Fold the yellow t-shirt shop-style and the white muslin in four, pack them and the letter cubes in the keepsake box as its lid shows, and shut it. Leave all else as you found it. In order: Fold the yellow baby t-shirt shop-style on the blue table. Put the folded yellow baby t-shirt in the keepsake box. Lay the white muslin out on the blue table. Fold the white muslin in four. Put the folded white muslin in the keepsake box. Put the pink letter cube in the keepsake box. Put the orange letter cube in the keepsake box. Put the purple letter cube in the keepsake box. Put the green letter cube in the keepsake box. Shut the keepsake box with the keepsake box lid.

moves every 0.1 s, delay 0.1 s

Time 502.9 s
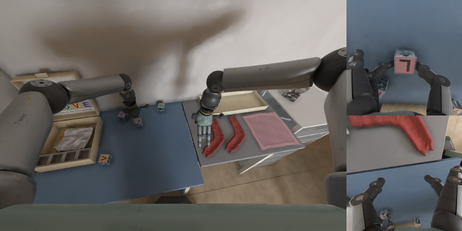C553 R538648341493600497512498401090t500446645i523599632m500553646r477603629e600541312 L446671370500600500524500403041t500531645i523412640m500473646r477410639e413564312 E500552

L500496499
L500483499500501500500i500502501e501489503
L498469498500502500500
L492464492500506500500i500502501
L485467486499510500500
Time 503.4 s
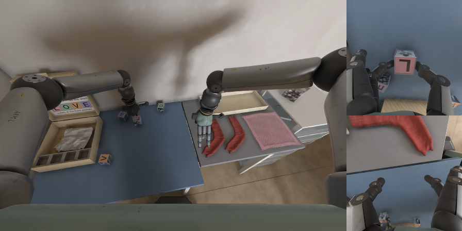C553 R537648341493600497512498401090t500446645i523599632m500553646r477603629e600541311 L444660368500600500520500402041t500531645i523415642m500472646r477413641e409557311 E500552

L477473481499511500500
L473479478499512499500i500502501
L473486479500513499500
L474492480500513500500e477490485
L472494479499514500500
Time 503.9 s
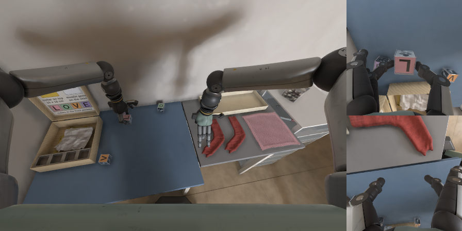C553 R538648341493600497512498401090t500446645i523599632m500553646r477603629e600541312 L432650359501600500499500400041t500531645i523417643m500472646r477413641e393549301 E500552

L471494479499514500500
L470495477500514500500
L469495477500514500500
L468496477499514500500
L468496478500514500500
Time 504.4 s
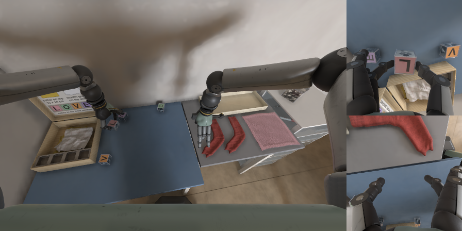C553 R538649341493600497512498401090t500446645i523599632m500553646r477603629e600541312 L416648348500600500472500404041t500531645i523417643m500472646r477413641e379547289 E500552

L467496477500514500500e481496475
L467496477500513500500e483497475
L467496477500514500500e483499473
L468497478500514500500e485501474
L468498478499514500500e486501475
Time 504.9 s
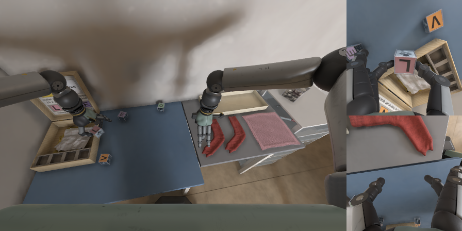C552 R538648341493600497512498401090t500446645i523599632m500553646r477603629e600541312 L397646336501600500448500415041t500531645i523417643m500472646r477413641e369545272 E500552

L468498478499514501500e487501475
L469498479500514501500e490501477
L470498480500514500500
L471499480500514500500
L471500480500515500500
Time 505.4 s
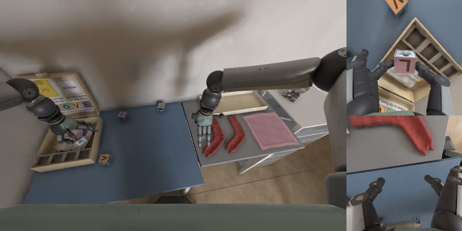C552 R538648341493600497512498401090t500446645i523599632m500553646r477603629e600541312 L379647325500600500427500432041t500531645i523417643m500472646r477413641e362547257 E500552

L471500481500515500500
L472501482500515501500
L472502482500515501500
L472502482500515500500
L473503482500515500500
